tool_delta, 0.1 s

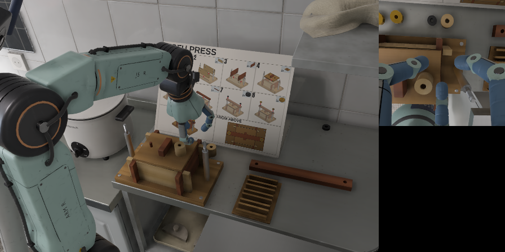R -42 616 747, 12 96 23, 65 10 -75, 40, tips 0 -28 146, 24 13 146, -24 14 147. Base. Camera 774, -5 63 78, 100 9 0

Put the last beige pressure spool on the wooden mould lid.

R515495515501497495486t500511500i490495500m510494500 B500500500
